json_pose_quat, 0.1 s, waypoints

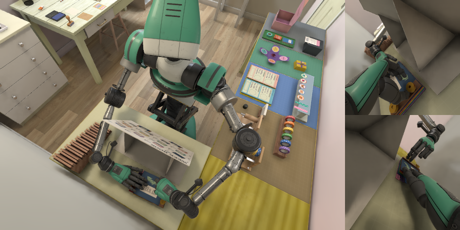R 566 86 773, -6 38 -92, -9 92 38, 30, tips 55 104 75, 26 144 96, 9 153 102, -15 145 97, -40 123 85. L 524 259 854, 0 -11 -99, 14 98 -11, 32, tips 13 -23 124, 24 -70 125, 6 -70 125, -10 -40 66, -21 -39 60. Base. Camera 620 309 1739, -44 -23 -87, -54 84 5
{"right": {"position": [0.566, 0.086, 0.773], "rotation": [0.022, 0.053, -0.980, -0.193], "gripper": 0.030, "thumb": [0.055, 0.104, 0.075], "index": [0.026, 0.144, 0.096], "middle": [0.009, 0.153, 0.102], "ring": [-0.015, 0.145, 0.097], "little": [-0.040, 0.123, 0.085]}, "left": {"position": [0.524, 0.259, 0.854], "rotation": [0.004, 0.070, 0.996, -0.057], "gripper": 0.032, "thumb": [0.013, -0.023, 0.124], "index": [0.024, -0.070, 0.125], "middle": [0.006, -0.070, 0.125], "ring": [-0.010, -0.040, 0.066], "little": [-0.021, -0.039, 0.060]}, "base": [0.000, 0.000, 0.000]}

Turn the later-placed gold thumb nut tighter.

{"right": {"position": [0.567, 0.081, 0.755], "rotation": [0.034, 0.043, -0.987, -0.151], "gripper": 0.015, "thumb": [0.055, 0.104, 0.074], "index": [0.026, 0.143, 0.097], "middle": [0.006, 0.130, 0.121], "ring": [-0.022, 0.134, 0.108]}, "left": {"position": [0.524, 0.259, 0.852], "rotation": [0.000, 0.069, 0.996, -0.058], "gripper": 0.029, "thumb": [0.022, -0.027, 0.124]}, "base": [0.000, 0.000, -0.001]}
